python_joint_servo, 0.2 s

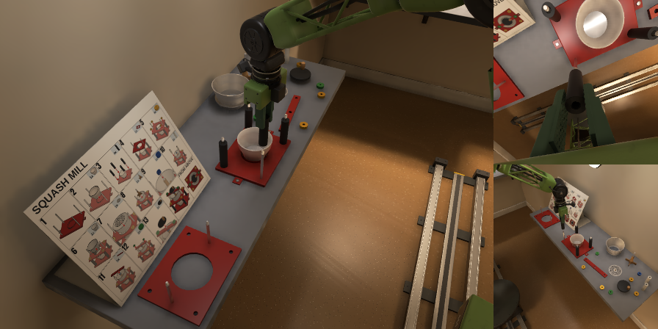R joints 8 24 102 0 54 -9, 775 -104 213, -1 0 -100, 1 -100 0, 22. Torso joints 549. Base. Camera 372 543 855, 40 -57 -72, -81 -58 1
arm.servo_j([0.144, 0.423, 1.780, -0.001, 0.945, -0.151])
arm.gripper.move(0.022)
torso.move(0.549)
base.move(0.000, 0.000, 0.000)

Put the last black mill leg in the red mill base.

arm.servo_j([0.143, 0.439, 1.806, -0.001, 0.903, -0.150])
arm.gripper.move(0.000)
